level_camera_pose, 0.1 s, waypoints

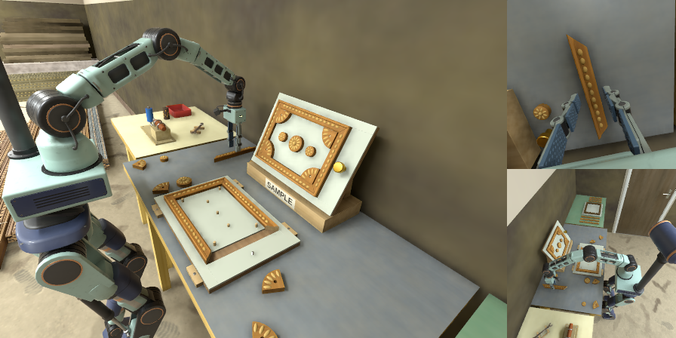R -70 522 1145, 0 100 0, -60 0 80, 47. Base. Camera 558, 2 49 87, 100 -4 0
R483631536500600500440500580047 B500500500

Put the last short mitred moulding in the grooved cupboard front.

R483635536500600500440500580047
